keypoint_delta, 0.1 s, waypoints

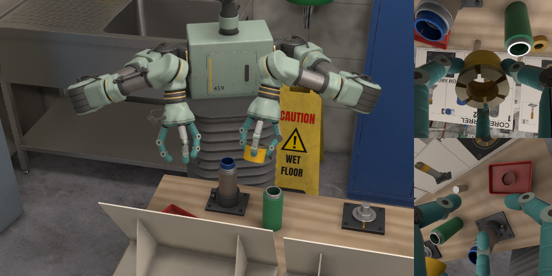R -88 922 1302, 10 90 -43, -24 44 86, 61, tips 0 -38 146, 33 19 146, -33 19 146. L 116 928 1334, -23 87 -43, 93 33 17, 51, tips 0 33 146, 29 -17 146, -30 -17 146. Camera 1151, -1 55 83, 100 2 0

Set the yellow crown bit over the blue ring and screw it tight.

R411510490509422445516475418t500501500i500500500m500500500 L404503489536510602565552579t500483494i470511487m528514487
